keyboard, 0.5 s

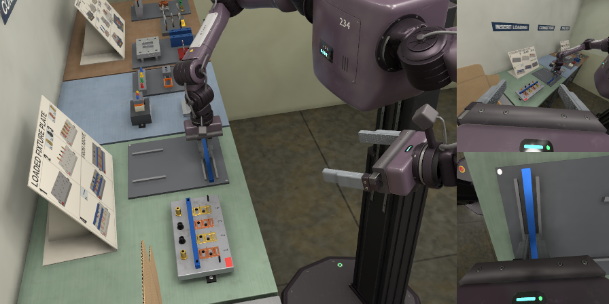R -138 972 1288, 0 100 0, -99 0 -16, 14. L 163 533 678, -74 29 61, 63 -3 78, 110. Base. Camera 991, -4 60 80, 100 7 0

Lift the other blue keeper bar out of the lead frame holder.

R> a7 r26 s1 k1 e1 j4 x14
